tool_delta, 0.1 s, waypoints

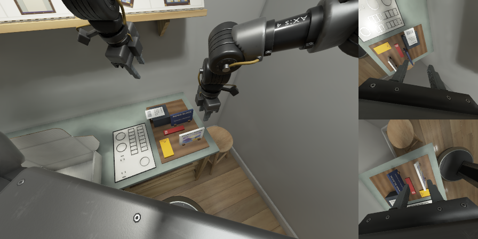R 108 389 354, 0 100 10, 22 10 -97, 45. L -142 209 406, 9 89 44, 19 -45 87, 50. Base. Head 13 50. Camera 648, 0 77 64, 100 0 0

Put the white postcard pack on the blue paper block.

R466494587489496484500 L499499499500500501500 E499500
